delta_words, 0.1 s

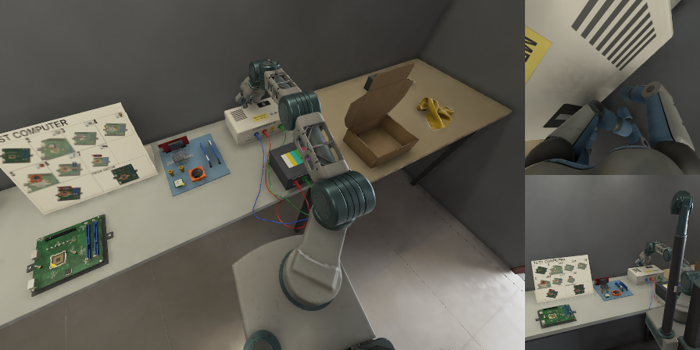R -69 623 874, -24 83 50, -36 -56 75, 0, tips 0 26 123, 31 0 158, 0 26 162, -31 0 158. Base. Camera 730, 0 83 56, 100 0 0

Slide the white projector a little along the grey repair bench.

R left 1 down 4 away 3 tipaway 0t500502498i500500500m500486495r500500500
